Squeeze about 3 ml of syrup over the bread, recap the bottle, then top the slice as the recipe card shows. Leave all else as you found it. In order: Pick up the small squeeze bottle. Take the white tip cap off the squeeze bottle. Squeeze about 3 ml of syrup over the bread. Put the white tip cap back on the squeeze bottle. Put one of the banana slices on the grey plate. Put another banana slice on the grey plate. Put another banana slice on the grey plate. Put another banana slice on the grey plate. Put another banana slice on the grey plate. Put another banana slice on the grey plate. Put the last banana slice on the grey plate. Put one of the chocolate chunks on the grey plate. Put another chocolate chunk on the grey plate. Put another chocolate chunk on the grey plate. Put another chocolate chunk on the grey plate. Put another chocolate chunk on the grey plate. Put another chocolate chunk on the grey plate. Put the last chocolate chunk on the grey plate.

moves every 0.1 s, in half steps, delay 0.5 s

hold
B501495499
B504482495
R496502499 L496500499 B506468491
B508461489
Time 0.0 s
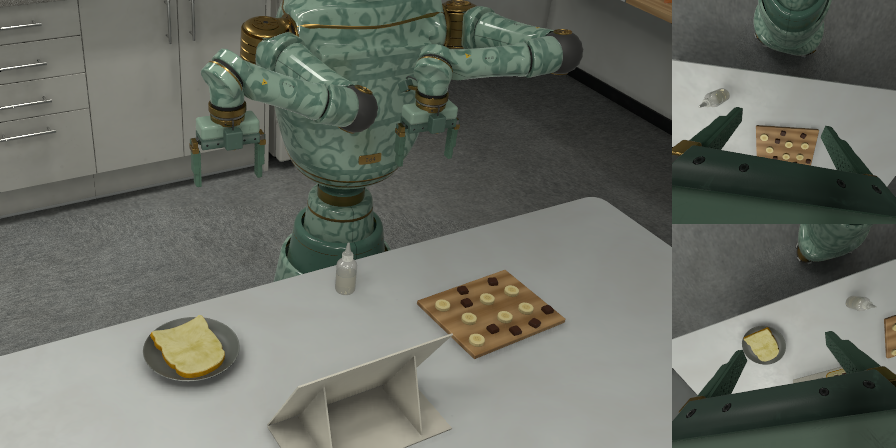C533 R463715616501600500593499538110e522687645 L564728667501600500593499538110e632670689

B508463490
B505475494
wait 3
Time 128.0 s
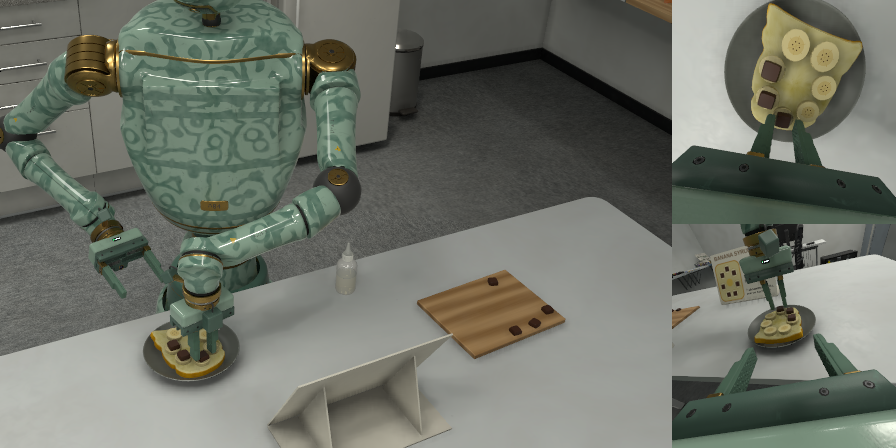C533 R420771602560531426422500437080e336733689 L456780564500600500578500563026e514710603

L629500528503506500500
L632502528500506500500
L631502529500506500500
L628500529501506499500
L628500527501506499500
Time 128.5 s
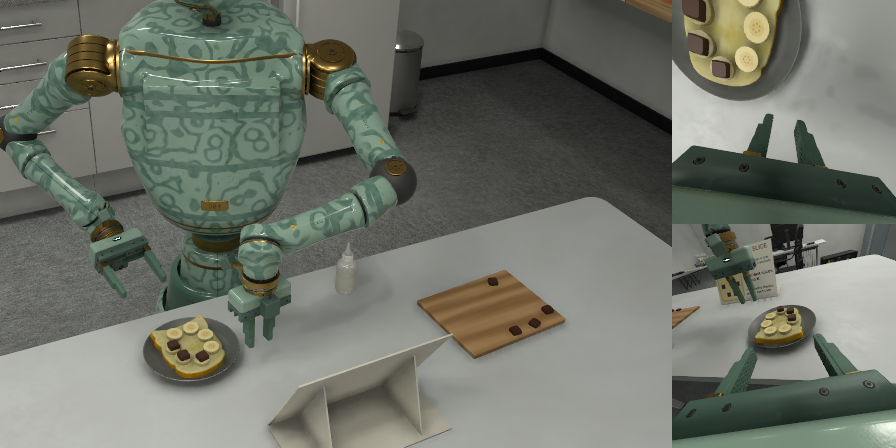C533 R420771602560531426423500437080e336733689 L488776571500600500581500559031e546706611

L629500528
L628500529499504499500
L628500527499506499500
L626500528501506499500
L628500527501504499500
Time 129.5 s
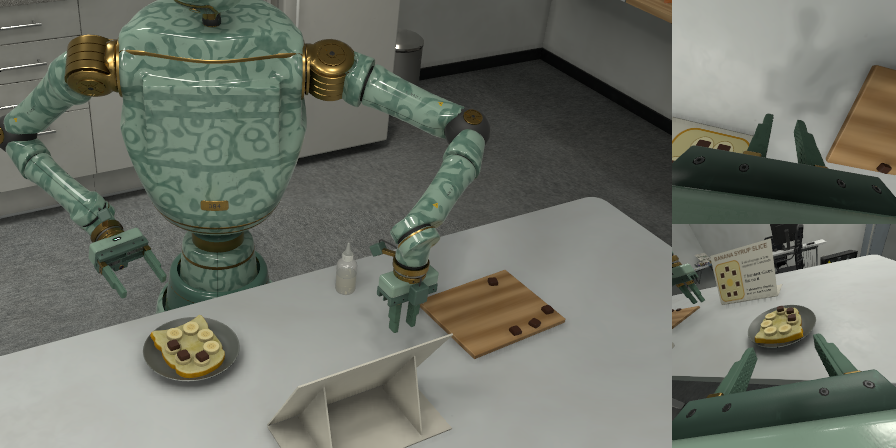C533 R420771602560531426423500437080e336733689 L555776586500600500586500551031e580698647

L625504527500506497500
L616508527499506499500
L587518520
L548526511500504497500
L518518504
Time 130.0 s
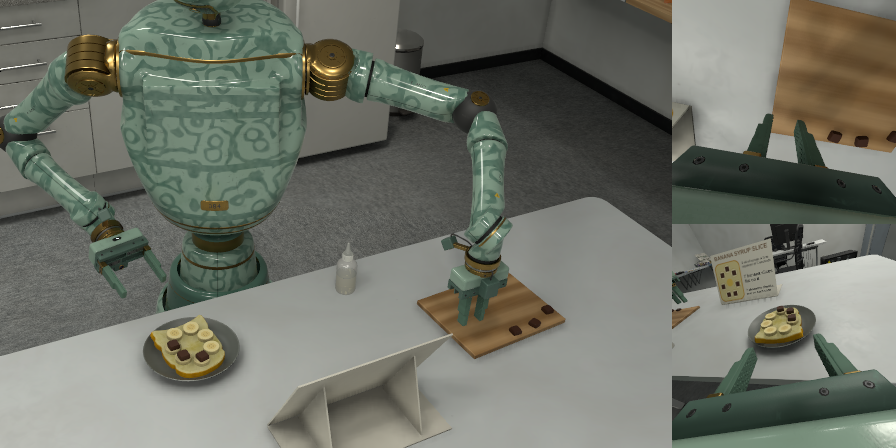C533 R420771602560531426422500437080e336733689 L590777594499600500588501547031e585693659

hold
L500500500
L499500499500500500500
L499500499
L499502499
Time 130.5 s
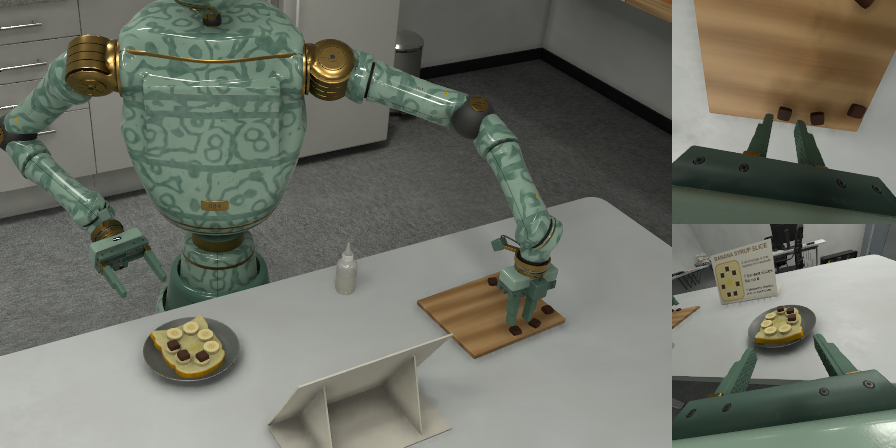C533 R420771602560531426422500437080e336733689 L613781599500600500590500543031e584695658

L499512501
L496522501500502500500e498504487
L497526500
L500522500500502500500
L500516503
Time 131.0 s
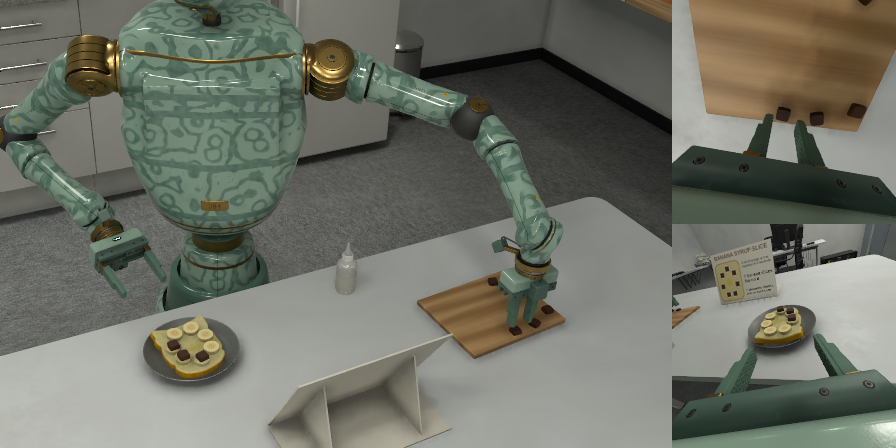C533 R420771602560531426422500437080e336733689 L613781599500600500590500543031e584696658

L499508501500500500488
L497504500
L500498500
L500482500
L494462500
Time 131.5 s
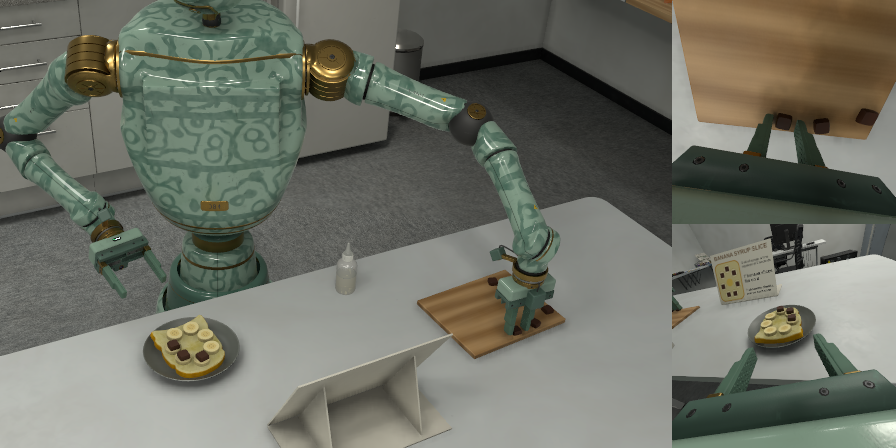C533 R420771602560531426422500437080e336734689 L613787599500600500591500541031e583698656

L467442496
L436436494
L407456493
L385484489
L375498488
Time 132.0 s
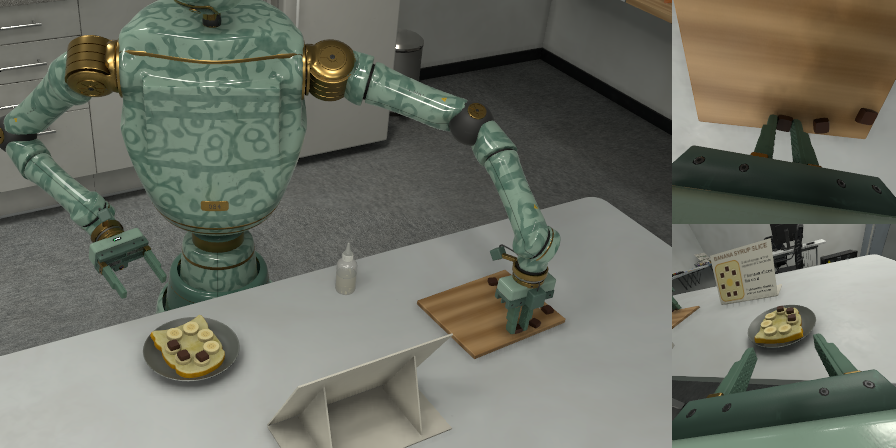C533 R420771602560531426422500437080e336734689 L612783599500600500591500541020e584696657

L374500489
L374500489
L375498488
L377498489
L377500489e484518451
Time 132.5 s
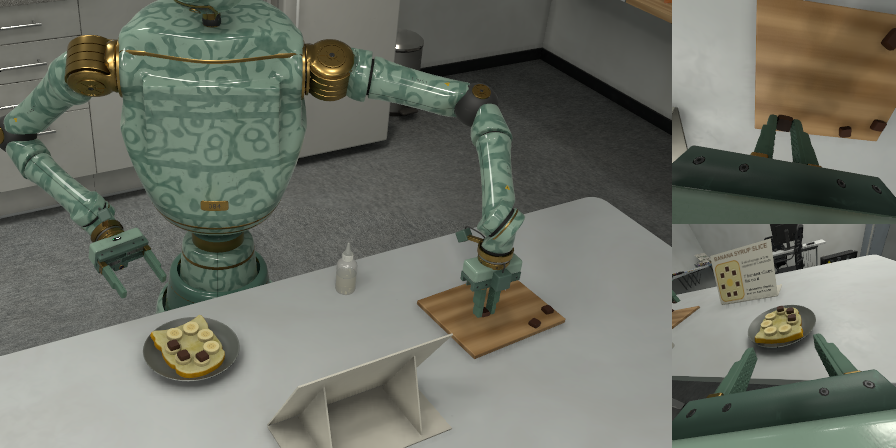C533 R420771602560531426422500437080e336734689 L587775596501600500591499541020e586691662

L377500489
L377498489
L377498489
L377498489501500501500
L380500489
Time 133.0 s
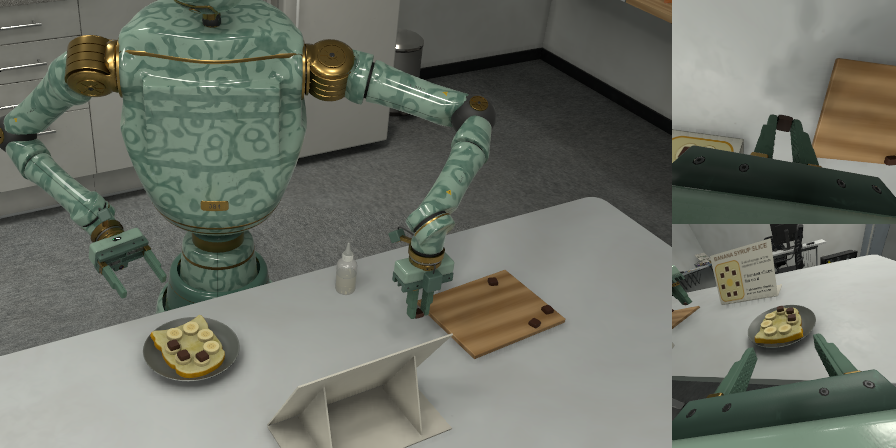C533 R420771602560531426422500437080e336734689 L556775593501600500591499541020e584694656

L380500489
L377498489
L377498489
L378498488
L378500490
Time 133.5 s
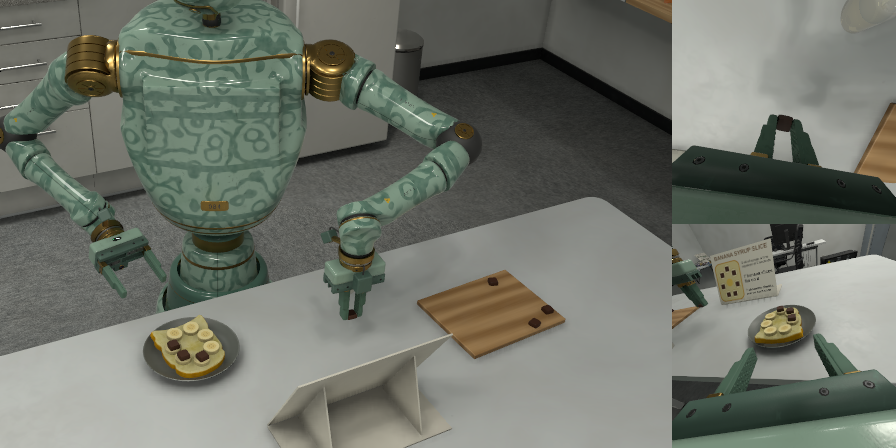C533 R420771602560531426422500437080e336734689 L523775590501600500591499541020e575701638

L378498490
L377498489
L377498489
L380498489
L380500489500502503500
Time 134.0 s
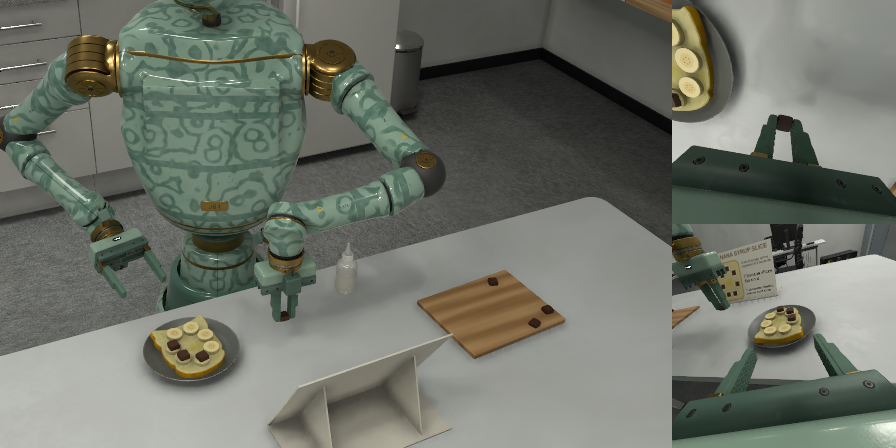C533 R420771602560531426422500437080e336734689 L489775586501600500591499541020e556707618

L388502489
L416506491
L449510495
L477508497
hold
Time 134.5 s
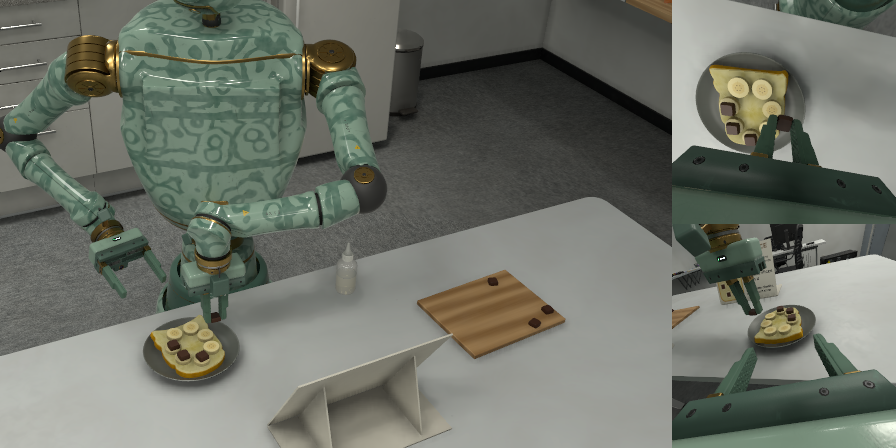C533 R420771602560531426422500437080e336734689 L456775583501600500591499541020e526709604

hold
hold
L501512499
L501522499
L500522500
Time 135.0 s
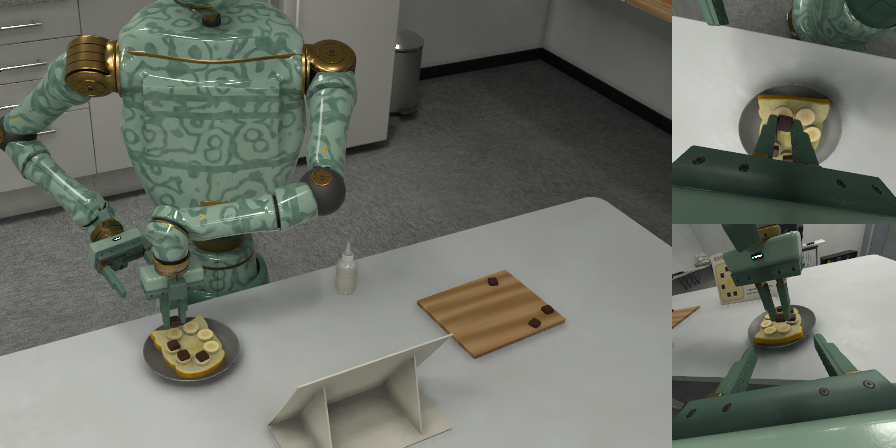C533 R420771602560531426422500437080e336734689 L439777581500600500591500541020e507711603

L500520500
L500514500
L500508500500500500505
hold
L500498500
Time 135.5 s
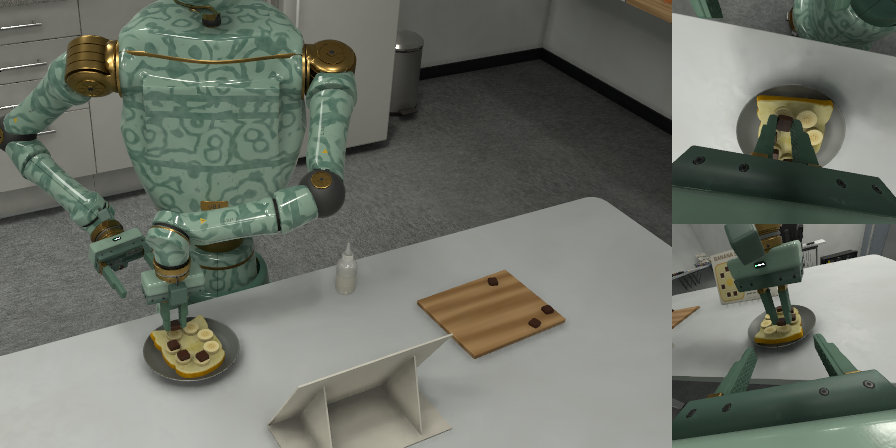C533 R420771602560531426422500437080e336734689 L440780581500600500591500541020e507712604

L504482501
L514466505
L553468518500502500500
L590482531500506500506
L612492539500506500500
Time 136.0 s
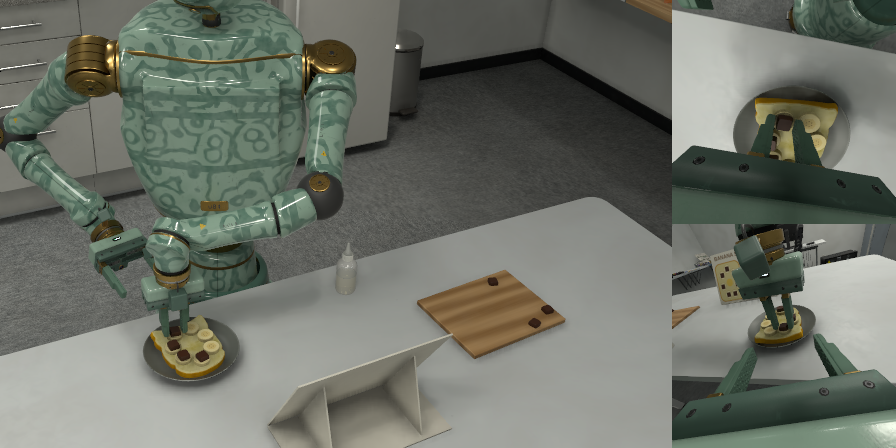C533 R420771602560531426422500437080e336734689 L440783581500600500591500541025e506714605

L618498542501506499500
L618500542501506499500
L618502542501506499500e612498551
L618502542501506499500
L619502541501506499500
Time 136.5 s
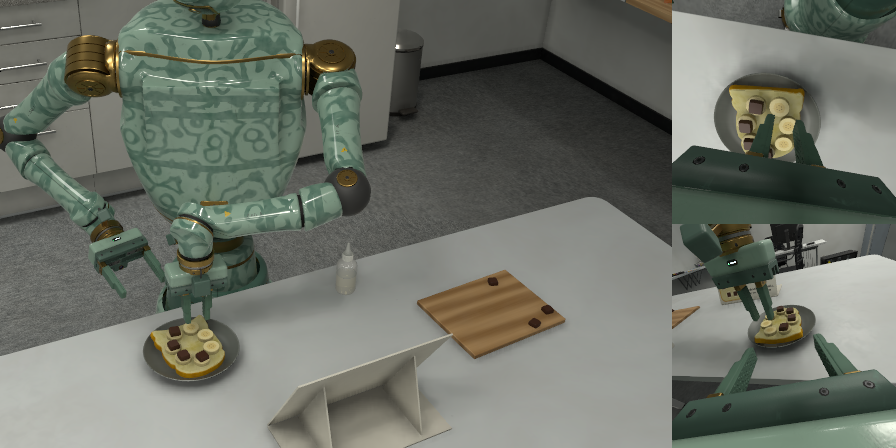C533 R420771602560531426423500437080e336734689 L457776587499600499593501538031e525710605

L621502542501506499500
L618500542501504499500
L618500542501504499500
L618502542500506500500
L619502541500506500500
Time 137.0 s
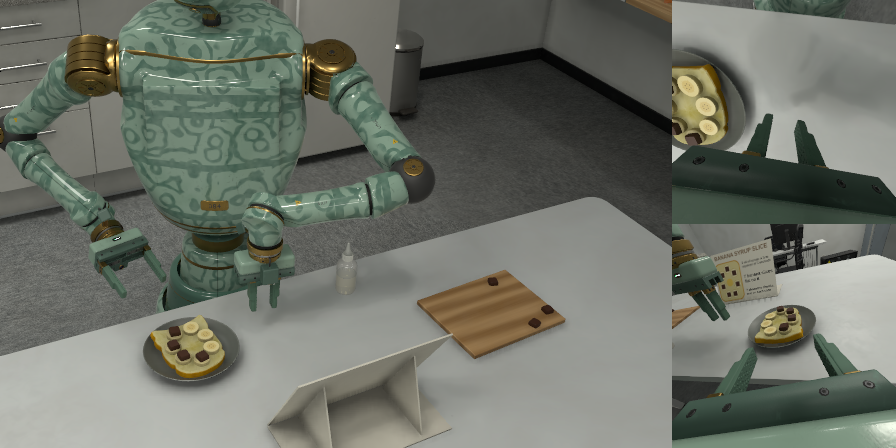C533 R420771602560531426423500437080e336733689 L485776597500600499594501533031e550709615

L619500541501506499500
L617500541500506497500
L617500541499506499500
L617500541500506500500
L618500539501506499500
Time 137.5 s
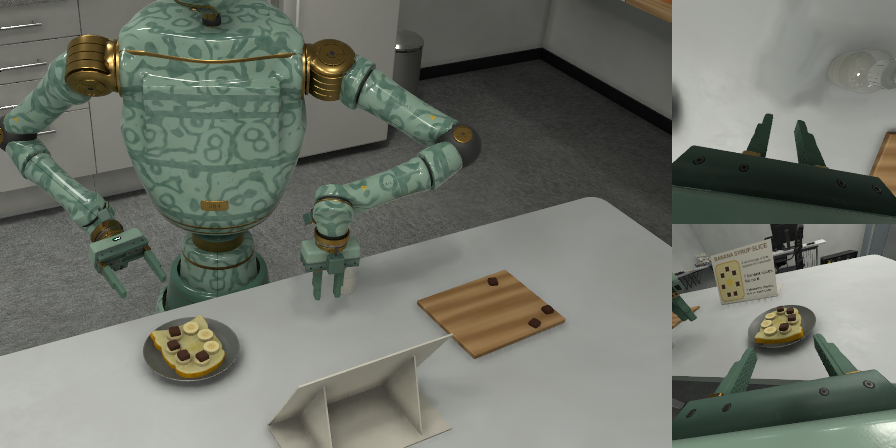C533 R420771602560531426423500437080e336733689 L517777608499600500596501528031e575702640

L617500541501506499500
L615500539499506499500
L617500541499506499500
L618500539501506499500
L618500539501506499500e494480544
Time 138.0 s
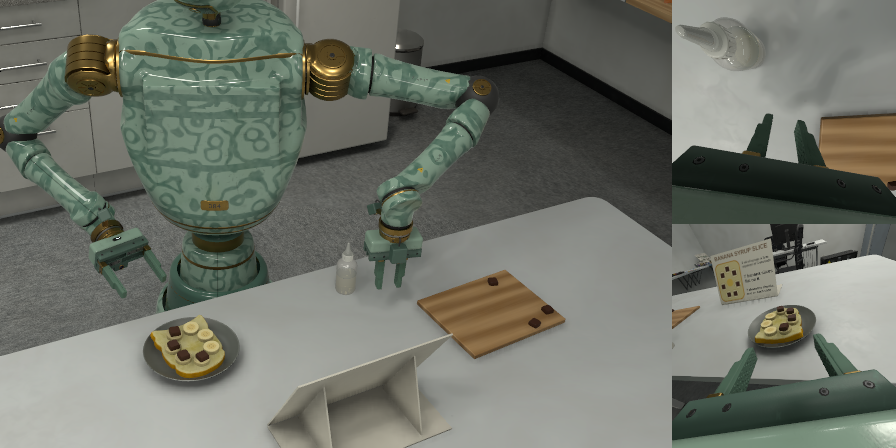C533 R420771602560531426423500437080e336733689 L549777620499600500597501523031e587689668

L617500541499506499500
L615504539499506499500
L607510537501506499500
L575518526
L541524515499504499500
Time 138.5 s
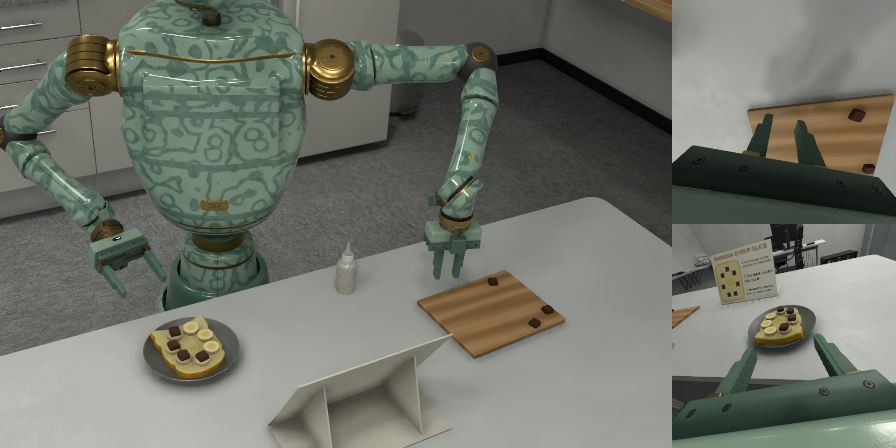C533 R420771602560531426422500437080e336733689 L581777631500600500598500518031e587678686

L516516507
hold
L500500500501500499500
hold
hold
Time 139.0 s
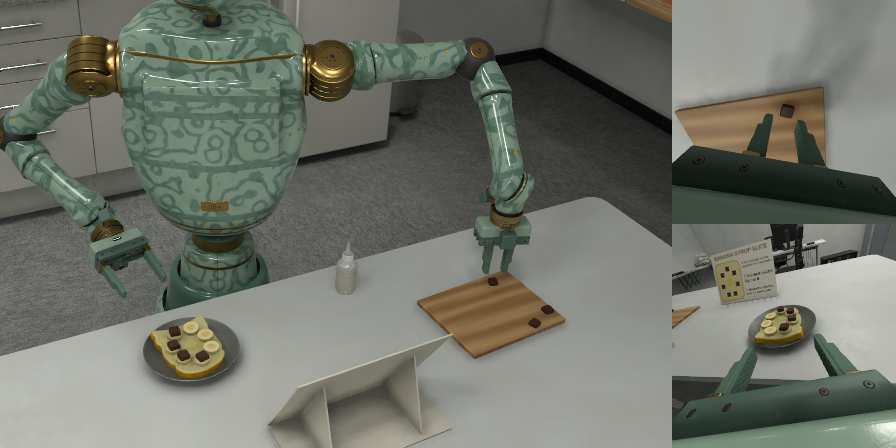C533 R420771602560531426423500437080e336734689 L607779640499600500599500514031e586676690

hold
hold
L497500500
hold
L497500500
